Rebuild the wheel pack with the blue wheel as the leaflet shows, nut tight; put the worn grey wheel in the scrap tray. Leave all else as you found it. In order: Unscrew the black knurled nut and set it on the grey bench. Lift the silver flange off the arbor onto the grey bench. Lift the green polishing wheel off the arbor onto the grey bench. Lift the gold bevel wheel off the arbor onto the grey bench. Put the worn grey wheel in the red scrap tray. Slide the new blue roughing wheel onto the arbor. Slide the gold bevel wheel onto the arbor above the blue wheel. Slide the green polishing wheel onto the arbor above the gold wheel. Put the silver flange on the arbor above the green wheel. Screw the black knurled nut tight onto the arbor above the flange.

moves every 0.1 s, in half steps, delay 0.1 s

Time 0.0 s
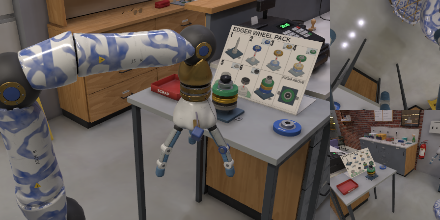C527 R515622422500600500414500550142t500418647i571541647m429541647e438565396

hold
R500494500
R500482500e500482500
R500466500e500464500
R500454500e500456500
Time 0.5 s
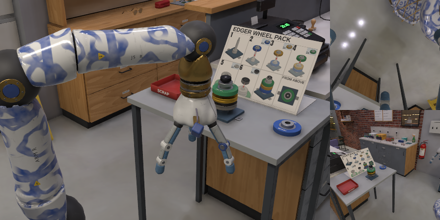C527 R515620422500600500414500550142t500418647i571541647m429541647e438564396

R500450500e501458501
R500452500e501458501
R500456500e500458500
R500458500e500458500
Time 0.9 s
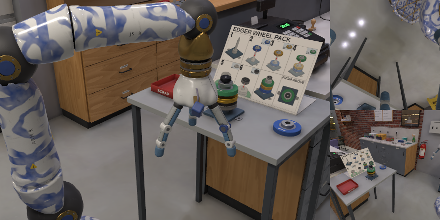C527 R515608422500600500414500550142t500418647i571541647m429541647e438554397

R500460500e500458500
R500468500e500458500
Re500472500
hold
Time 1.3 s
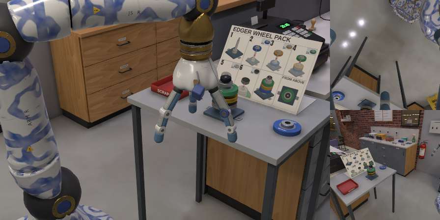C527 R515601422500600500414500550142t500418647i571541647m429541647e438545397

R500500500
hold
hold
hold
B502501499
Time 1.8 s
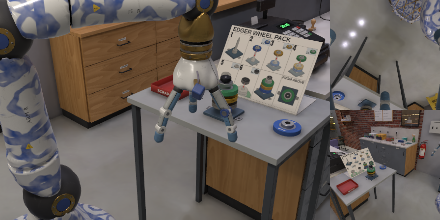C527 R515601422500600500414500550142t500418647i571541647m429541647e438544397

B506502499
B511503498
B517504496
B521505495
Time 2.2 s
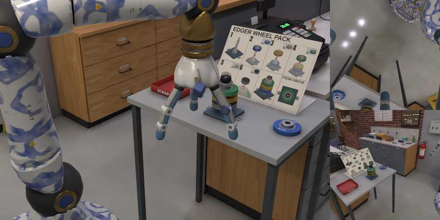C527 R516601425500600500414500551142t500418647i571541647m429541647e438544399

B525506494
B530507493
B535508492
B538509491
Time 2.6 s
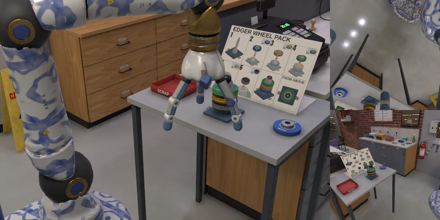C527 R519601433500600500415500552142t500418647i571541647m429541647e442544410

B540510490
B543511489
B547512489
B549512489
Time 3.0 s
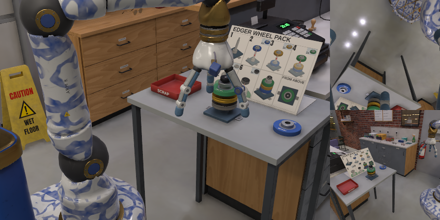C527 R527601450500600500417500555142t500418647i571541647m429541647e448544426

B550512488
B551512488
B552512488
B552513488
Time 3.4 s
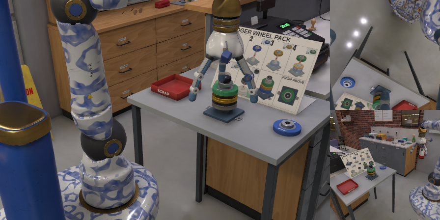C527 R536601469500600500419500558142t500418647i571541647m429541647e455544447

B551513488
B551512488
B550512488
B547512488
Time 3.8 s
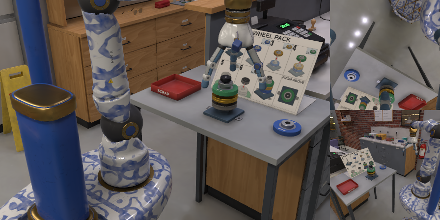C527 R545601487500600500421500561142t500418647i571541647m429541647e464544468

B545511489
B543510490
B539509491
B535509492
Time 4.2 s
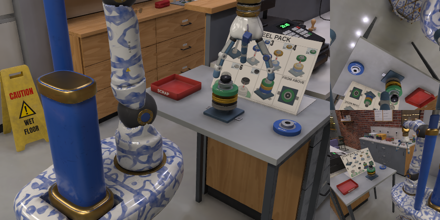C527 R554601502500600500423500564142t500418647i571541647m429541647e473544487

B532508493
B528507493
B523506494
B519505496
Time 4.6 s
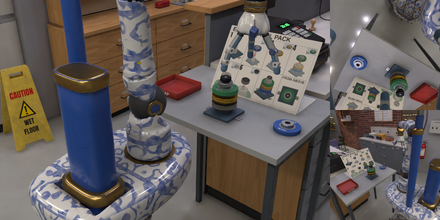C527 R560601511500600500424500565142t500418647i571541647m429541647e479544499

B514503497
B509502498
hold
hold
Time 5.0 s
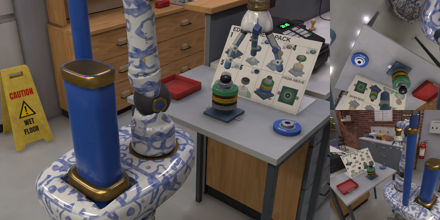C527 R563601516500600500425500566142t500418647i571541647m429541647e482544505

hold
hold
hold
hold
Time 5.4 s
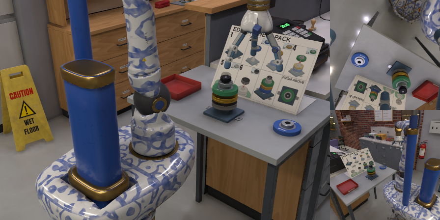C527 R563601516500600500425500566142t500418647i571541647m429541647e482544505

R499500511500522500500t500502500i498499500m502499500
R499500525500550500500t500508500i493496500m507496500
R496500544500576500500t500512500i490494500m510494500
R496500558500598500500t500511500i491495500m509495500
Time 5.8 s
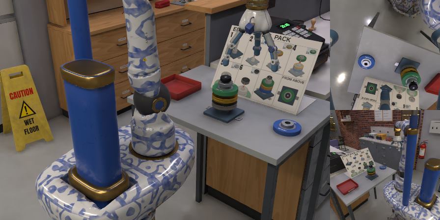C527 R563601520500600500444500583136t500424647i566538647m434538647e482544506

R495500575500608500500t500508500i491495500m509495500
R494500589500610500500t500506500i491495500m509495500
R494502597501610501500t500505500i491495500m509495500
R492506602503610500500t500505500i491495500m509495500
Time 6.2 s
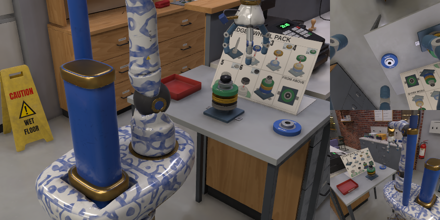C527 R561601537500600499519501598111t500435647i554531647m446532647e484544509

R492510602501608499500t500507500i491495500m509494500
R492514602501610499500t500508500i491494500m509494500
R493522600501610499500t500508500i491494500m509494500
R494530597503610500500t500508500i490494500m510495500
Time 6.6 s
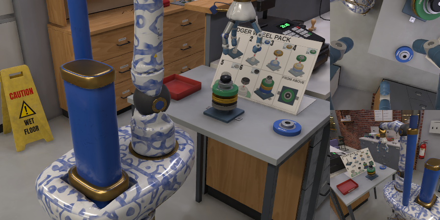C527 R559604559500600499585500553089t500443647i544525647m456525647e490543514

R494538595503610500500t500508500i490494500m510494500
R494546589501610499500t500508500i495498500m505498500
R494558580503608497500t500510500i495498500m505497500
R495568575503610497500i499499499m501499499
